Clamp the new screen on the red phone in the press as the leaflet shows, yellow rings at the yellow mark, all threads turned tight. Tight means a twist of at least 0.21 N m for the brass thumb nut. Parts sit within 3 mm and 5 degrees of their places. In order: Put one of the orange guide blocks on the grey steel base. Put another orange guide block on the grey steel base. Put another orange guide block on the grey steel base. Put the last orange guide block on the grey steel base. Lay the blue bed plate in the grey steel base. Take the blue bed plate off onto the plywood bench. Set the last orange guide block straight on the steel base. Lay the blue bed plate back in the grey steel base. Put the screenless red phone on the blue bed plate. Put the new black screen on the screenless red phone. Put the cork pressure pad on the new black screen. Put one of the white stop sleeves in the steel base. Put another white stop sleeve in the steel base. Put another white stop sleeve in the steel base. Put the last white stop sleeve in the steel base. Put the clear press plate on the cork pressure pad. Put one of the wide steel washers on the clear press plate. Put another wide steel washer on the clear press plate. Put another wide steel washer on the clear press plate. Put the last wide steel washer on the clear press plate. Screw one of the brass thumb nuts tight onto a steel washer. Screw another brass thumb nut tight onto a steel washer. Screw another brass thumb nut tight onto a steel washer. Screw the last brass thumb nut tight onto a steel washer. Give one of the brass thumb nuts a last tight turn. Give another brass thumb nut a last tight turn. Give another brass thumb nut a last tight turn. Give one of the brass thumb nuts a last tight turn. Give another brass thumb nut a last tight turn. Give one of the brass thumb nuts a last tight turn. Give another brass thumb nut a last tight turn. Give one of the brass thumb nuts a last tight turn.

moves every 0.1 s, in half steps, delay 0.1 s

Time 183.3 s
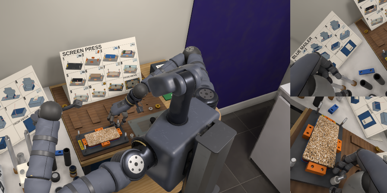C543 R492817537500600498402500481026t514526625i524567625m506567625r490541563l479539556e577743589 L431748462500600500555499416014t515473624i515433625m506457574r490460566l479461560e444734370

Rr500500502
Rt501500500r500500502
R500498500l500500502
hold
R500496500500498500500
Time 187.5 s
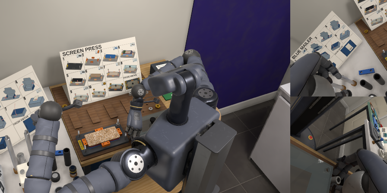C543 R510821523473596495520500402013t515534625i523562625m507561626r490540566l478539559e577748588 L431748462500600500555499416014t515473624i515433625m506457574r490460566l479461560e444734370

Rt500501500i500496501m500499500
Ri500496500
Rt500506498i500499499m499496498
Rt501512496i500498498m499494497r500500497l501500498
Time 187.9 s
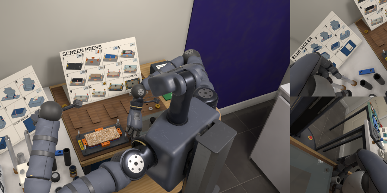C543 R510821523473596495520500402011t515534625i524559626m507560626r490540566l478539559e577748588 L431748462500600500555499416014t515473624i515433625m506457574r490460566l479461560e444734370

R500498500t501512496
R500486500i499497499m500495498l501500497
R500468500501504498500i499496499r500500497e500478500
R495448497501514491500t500508498l500500498e496464502
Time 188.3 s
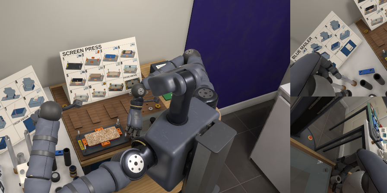C543 R510818523474596495518500402008t516537624i524561625m506559625r490540563l479540556e578746588 L431748462501600500555499416014t515473624i515433625m506457574r490460566l479461560e444735370

R489434491501522484500r500500497l500500498e490456501
R475438481501526481500e466456497
R464452471501526484500t500509497r500500497l500501498e448460492
R464472471501522488500
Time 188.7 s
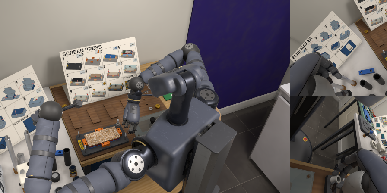C543 R506805519485599500501500400008t516536624i524560625m506559625r491540560l479540554e571737588 L431747462500600500555499416014t515473624i515433625m506457574r490460566l479461560e444734370

R473488479499514490500r500501497l500501498
R485496490499508494500
hold
Rr499501499l500501499
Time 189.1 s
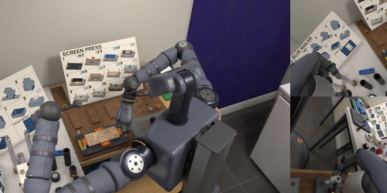C543 R502804516490599501493500400008t516536624i524560625m506559625r491541557l479541552e566735587 L431748462501600500555499416014t515473624i515433625m506457574r490460566l479461560e444734370

hold
R501500498501500503500
R502504501500500507500r500502499l500500499
R505508503498500511500
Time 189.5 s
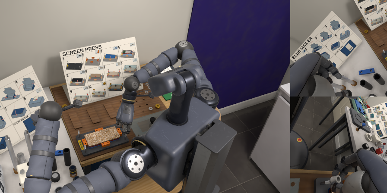C543 R502804516487599501493500400008t516536624i524560625m506559625r490542556l478542551e567735587 L431748462501600500555499416014t515473624i515433625m506457574r490460566l479461560e444734370

R503514502497500508500
R502520501499500504500
R500524500
R500524500
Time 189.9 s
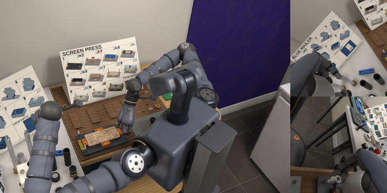C543 R502808516483599500493498400008t516536624i524560625m506559625r490543556l478542551e569738587 L431748462500600500555499416014t515473624i515433625m506457574r490460566l479461560e444734370

R500524500
R500522500
R500524500e489504498
R500530500e491508499 Le500502500
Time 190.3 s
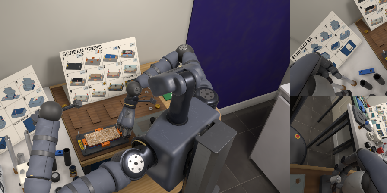C543 R502813516483599500493499400008t516536624i524560625m506559625r490543556l478542551e568740587 L431747462501600500555499416014t515473624i515433625m506457574r490460566l479461560e444734369

R500526500
R500518500
R500506500t499508497i499495498
hold
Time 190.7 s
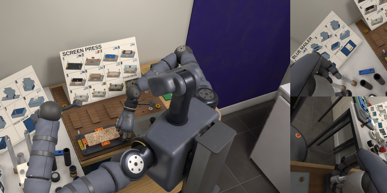C543 R502817516483599500493498400008t516536624i524560625m506559625r490543556l478542551e567742587 L431748462500600500555499416014t515473624i515433625m506457574r490460566l479461560e444735370

hold
hold
Rt500507499i499498500m500496499
Rt500502500i500499500m500499500
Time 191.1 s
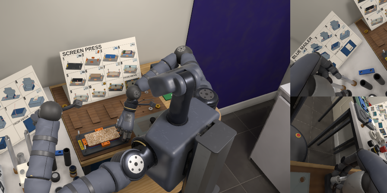C543 R502817516483599500493499400009t515536624i523559625m506559625r490543556l478542551e567742587 L431748462500600500555499416014t515473624i515433625m506457574r490460566l479461560e444735370

Rt500499500i500501500m500501500
Rt500498499i500502499m500502499
Rt500497499i500503499m500503499
Rt500496500i500504500m500504500
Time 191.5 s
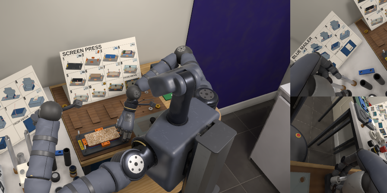C543 R502817516483599500493499400013t515533624i523561624m506561625r490543556l478542551e567742587 L431748462501600500555499416014t515473624i515433625m506457574r490460566l479461560e444735370

Rt500493500i500506501m500506500r500498504l500499504
Ri500504501r500499503l500499503
Rr500498507l501498506
Rr500500504l500500503
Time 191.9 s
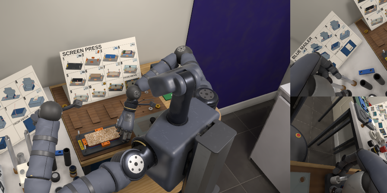C543 R502817516483599500493499400025t514527624i524567625m506567625r490542560l478540554e567742587 L431748462500600500555499416014t515473624i515433625m506457574r490460566l479461560e444735370

Rr500500504l500500503
Ri500501500r500500502l500500502
Rr500500502
R500498500
R500494500r500500502l501500501
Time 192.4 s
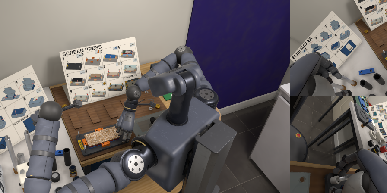C543 R502817516483599500493499400026t514526624i524567625m506567625r490541564l478540558e567742587 L431748462500600500555499416014t515473624i515433625m506457574r490460566l479461560e444735370

R500482500r500499501
R502464501500504500500r500499501
R501442506500512500500l500499501
R502426516500520500500e535454502
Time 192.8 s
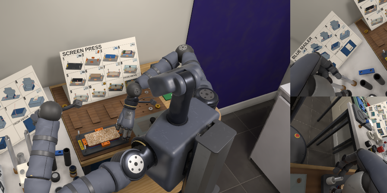C543 R502810517483599500489499401026t514526624i524568625m506567625r490540566l479540559e569739588 L431748462501600500555499416014t515473624i515433625m506457574r490460566l479461560e444735370

R502424540500526500500e552454501
R503432567499530497500
R504464592499530497500
R504496606500530500500
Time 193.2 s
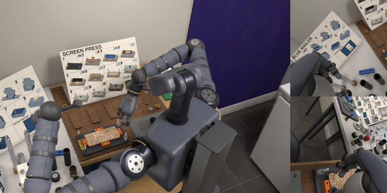C543 R503796530485599504469499405026t514526624i524568625m506567625r490540566l478539560e584732588 L431748462500600500555499416014t515473624i515433625m506457574r490460566l479461560e444734369

R502514612500530500500
R502518612501530498500e554510495
R503518610501530498500e545506494
R503518610501530498500
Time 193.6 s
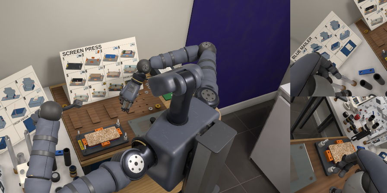C543 R504800555486599507448499414026t514526624i524568625m506567625r490540566l478539560e596735587 L431748462501600500555499416014t515473624i515433625m506457574r490460566l479461560e444735370

R503520610501530498500
R503520610500530500500
R503520610500530500500
R504520609501530498500e506502499
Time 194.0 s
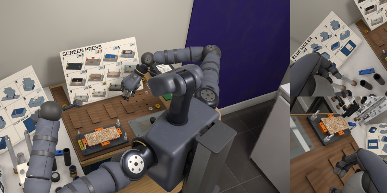C543 R504804579488599509430498428026t514526624i524568625m506567625r490540566l478539560e601739586 L431748462500600500555499416014t515473624i515433625m506457574r490460566l479461560e444735370

R504520599501528498500
R502520583502524501500
R500522560503518499500
R500518539501512498500
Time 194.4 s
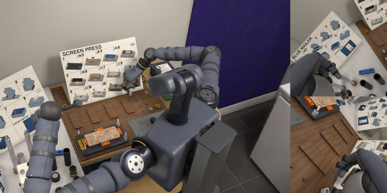C543 R505809597491599511419499442026t514526624i524568625m506567625r490540566l478539560e600740587 L431748462500600500555499416014t515473624i515433625m506457574r490460566l479461560e444735370

R499510519500506500500
R499504504
hold
hold
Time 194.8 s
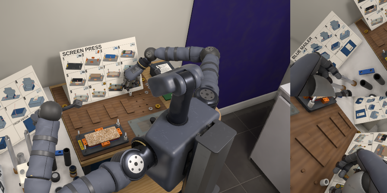C543 R505810599491599511417499444026t514526624i524568625m506567625r490540566l478539560e600741587 L431748462500600500555499416014t515473624i515433625m506457574r490460566l479461560e444735370

R501524498501502498500
R501546498
R500546500
R502534501
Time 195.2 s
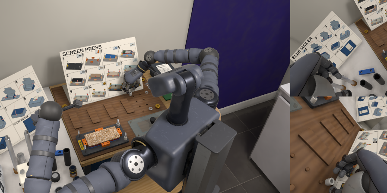C543 R505817599492599512417500445026t514526624i524568625m506567625r490540566l478539560e598743587 L431748462500600500555499416014t515473624i515433625m506457574r490460566l479461560e444735370

R502522501
R500514500
hold
hold
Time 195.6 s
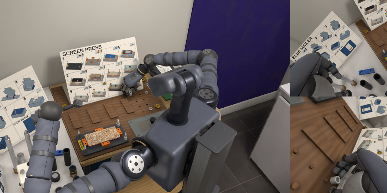C543 R505821599492599512417500445026t514526624i524568625m506567625r490540566l478539560e598745587 L431748462500600500555499416014t515473624i515433625m506457574r490460566l479461560e444735370

hold
Rt501504500i500496500m500496500
hold
Ri500496500m500496500
Rt500503500i500496500m500496500
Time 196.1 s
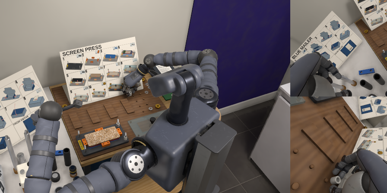C543 R505821599492599512417500445019t515530624i524564625m506563625r490540566l478539560e598745587 L431748462500600500555499416014t515473624i515433625m506457574r490460566l479461560e444735370

Ri500496500m500496500
Rt500503500i500496500m500496500
Rt500503500i500495500m500495500
Ri500496500m500495500
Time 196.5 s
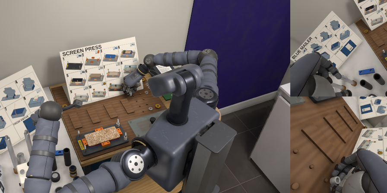C543 R505821599492599512417500445011t515533624i524559625m506559625r490540566l478539560e598745587 L431748462500600500555499416014t515473624i515433625m506457574r490460566l479461560e444735370

Rt500498500i500495500m500495500
Rt500503499i500499499m500499499
Rt501509497i499498498m500499498r500500498l501501498
Rt501515495i499497498m500497497r500500497
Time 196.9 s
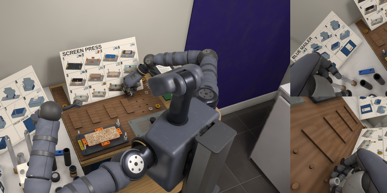C543 R505821599492599512417500445010t515532624i524557625m506557625r490540565l479539559e598745587 L431748462500600500555499416014t515473624i515433625m506457574r490460566l479461560e444735370

R501492498t501513497l501500497
R501476498t501511497i499495498r500500497l501500497e502484501
R492464487t501509498i499494498m499495498r500500497
R475458466498502499500l500500498
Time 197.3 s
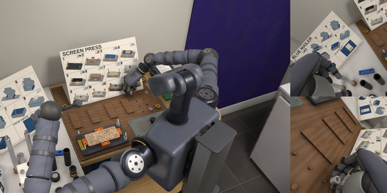C543 R505816598492599512417500445008t515535624i524558625m506557625r490540562l479539556e598742587 L431747462500600500555499416014t515473624i515433625m506457574r490460566l479461560e444734370

R458464441498504499500r500500497l500500498
R443474423498504499500t501510497i498494498m500495498l500500498e461474505
R438484413498504499500e443472505
R438488410498504499500i498493498r500501498l500501498e440472503
